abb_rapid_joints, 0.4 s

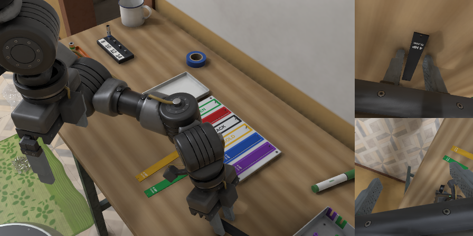R joints 138 -8 -130 103 -35 37 -158, 457 8 274, 0 0 -100, 0 100 0, 110. L joints 50 -5 -12 50 -41 -76 33, 721 89 15, 32 -12 -94, 36 93 0, 31. Torso joints 783. Camera 734 -327 746, -18 67 -72, 97 26 0
T_ROB_R: MoveAbsJ [137.6,-7.9,-129.6,102.9,-34.7,36.9,-157.6], vmax, fine, tool0;
T_ROB_R: g_MoveTo 110.0;
T_ROB_L: MoveAbsJ [50.0,-4.6,-12.3,49.6,-40.9,-75.9,33.4], vmax, fine, tool0;
T_ROB_L: g_MoveTo 31.1;
Set_torso [782.6];

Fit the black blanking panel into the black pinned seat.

T_ROB_R: MoveAbsJ [137.5,-8.0,-129.7,102.6,-34.7,37.1,-157.7], vmax, fine, tool0;
T_ROB_L: MoveAbsJ [50.1,-4.5,-12.6,48.9,-40.4,-75.2,33.1], vmax, fine, tool0;
T_ROB_L: g_MoveTo 0.1;
